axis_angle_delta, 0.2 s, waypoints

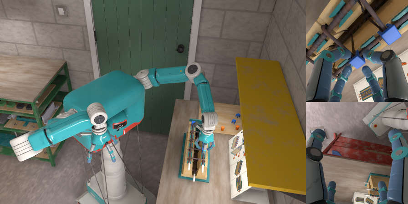R 322 -267 369, 0 1 -100, 0 100 1, 126, tips 0 -73 123, 72 0 123, 0 72 123, -72 0 123. L 538 232 155, 0 0 -100, -56 83 0, 32, tips 0 23 123, 23 0 123, 0 -22 123, -22 0 123. Base. Camera 1027 -716 1287, -53 58 -62, 73 69 1

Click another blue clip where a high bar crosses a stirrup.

right position: 0.0 0.0 0.0; ring: 0.0 0.0 0.0
left position: 0.0 0.0 -0.3; gripper: 3.2; thumb: 0.0 0.0 0.0; index: 0.1 0.0 0.0; middle: 0.0 0.0 0.0; ring: 0.0 0.0 0.0
base: 0.0 0.0 0.0
